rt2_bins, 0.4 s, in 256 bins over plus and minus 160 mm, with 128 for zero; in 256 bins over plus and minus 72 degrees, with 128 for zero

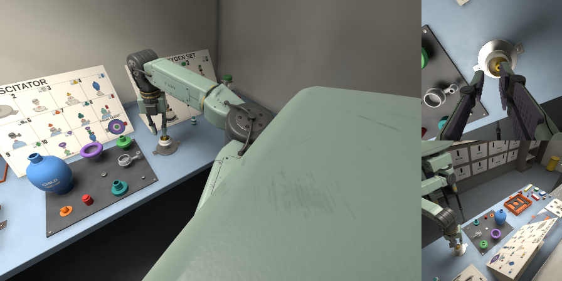R 665 -389 96, 3 -1 -100, -74 -67 -2, 23. Base. Camera 204 -69 515, 43 -61 -67, -82 -57 0

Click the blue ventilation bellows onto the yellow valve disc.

0 152 186 156 120 117 139 89 128 128 128
